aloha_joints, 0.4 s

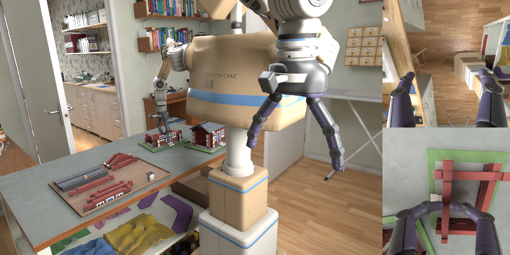R joints 71 129 -140 97 -24 6 154, -109 -610 76, 0 0 -100, -16 -99 0, 10, tips 0 -13 131, 0 13 131. L joints 127 -13 110 84 84 37 -67, 408 391 398, 0 0 -100, 0 -100 0, 126, tips 0 75 146, 0 -74 147. Torso joints 630. Base. Camera 809 569 575, -67 -68 -30, -70 71 -5
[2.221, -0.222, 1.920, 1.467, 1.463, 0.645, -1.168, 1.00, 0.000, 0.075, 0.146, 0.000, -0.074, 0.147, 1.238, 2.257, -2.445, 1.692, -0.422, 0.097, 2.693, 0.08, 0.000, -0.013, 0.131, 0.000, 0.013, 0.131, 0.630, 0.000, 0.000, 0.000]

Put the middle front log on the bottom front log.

[2.223, -0.221, 1.920, 1.466, 1.464, 0.647, -1.167, 1.00, 0.000, 0.075, 0.146, 0.000, -0.074, 0.147, 1.265, 2.269, -2.442, 1.685, -0.451, 0.091, 2.677, 0.12, 0.000, -0.017, 0.130, 0.000, 0.016, 0.130, 0.629, 0.000, 0.000, 0.000]
